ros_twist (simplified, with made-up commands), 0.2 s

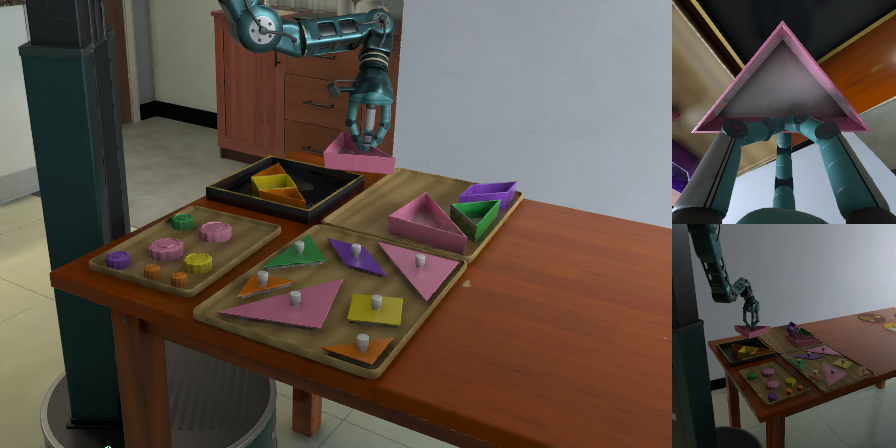R 451 67 85, -5 -2 -100, 7 100 -2, 0, tips 0 -7 149, 6 3 151, -9 5 152. Base. Camera 285 -1364 530, 7 91 -40, 100 -6 4

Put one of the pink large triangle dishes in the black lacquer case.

twist: {linear: {x: -0.211, y: 0.041, z: 0.001}, angular: {x: -0.01, y: 0.00, z: 1.18}}
gripper: {position: 0.018}
thumb: {thumb_x: 0.000, thumb_y: 0.000, thumb_z: 0.000}
index: {index_x: 0.000, index_y: 0.000, index_z: 0.000}
middle: {middle_x: 0.000, middle_y: 0.000, middle_z: 0.000}
cmd_vel: {linear: {x: 0.000, y: 0.000}, angular: {z: 0.00}}
